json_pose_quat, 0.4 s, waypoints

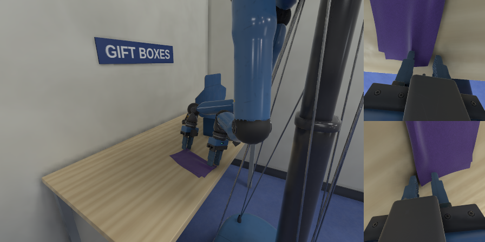R 438 11 22, 9 26 -96, 31 91 28, 27. L 235 81 21, 10 27 -96, -31 -91 -28, 37. Base. Camera -65 743 471, 56 -77 -31, -82 -57 -4
{"right": {"position": [0.438, 0.011, 0.022], "rotation": [0.022, 0.163, 0.977, 0.138], "gripper": 0.027}, "left": {"position": [0.235, 0.081, 0.021], "rotation": [0.140, -0.977, 0.161, -0.026], "gripper": 0.037}, "base": [0.000, 0.000, 0.000]}

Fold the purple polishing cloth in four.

{"right": {"position": [0.435, 0.001, 0.031], "rotation": [0.022, 0.163, 0.978, 0.125], "gripper": 0.042}, "left": {"position": [0.232, 0.071, 0.031], "rotation": [0.128, -0.978, 0.163, -0.021], "gripper": 0.040}}
